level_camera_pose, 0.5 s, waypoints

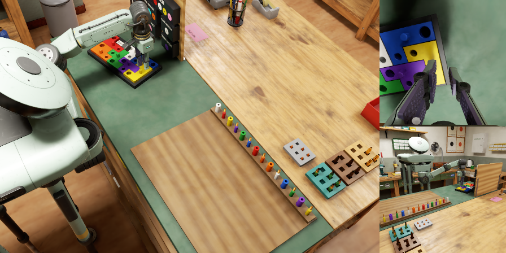R -142 1082 1112, 0 100 0, 59 0 -81, 21. Base. Camera 2079, 3 81 59, 100 -4 0
R465770528500600500559500419021 B500500500

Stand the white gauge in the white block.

R497768509500600500587500451029
